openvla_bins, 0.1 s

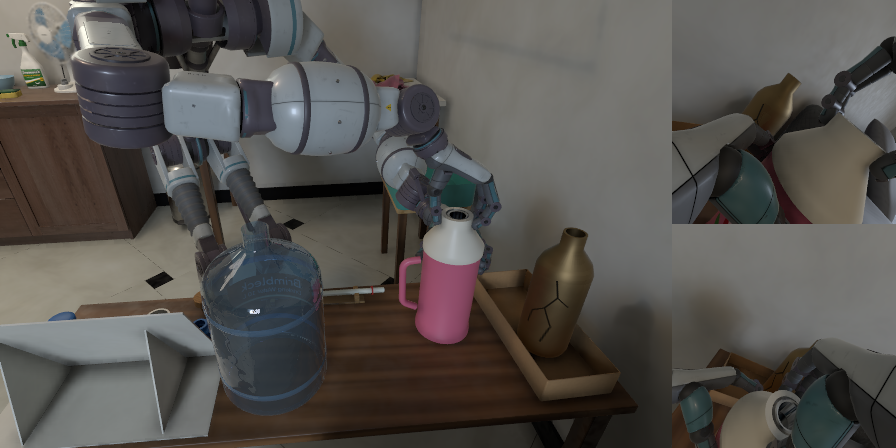R 252 -15 809, 3 86 50, 100 2 -9, 55, tips 20 18 153, 30 94 155, 6 92 154. L 261 77 881, -28 74 -61, -95 -13 27, 110, tips 22 10 153, 29 -121 155, 6 -121 155. Camera 696, -2 -87 -50

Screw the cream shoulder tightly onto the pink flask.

128 128 128 127 156 144 85 128 128 128 128 128 128 128 128 128 128 128 128 128 128 128 205 128 128 128 128 128 128 128 128 128
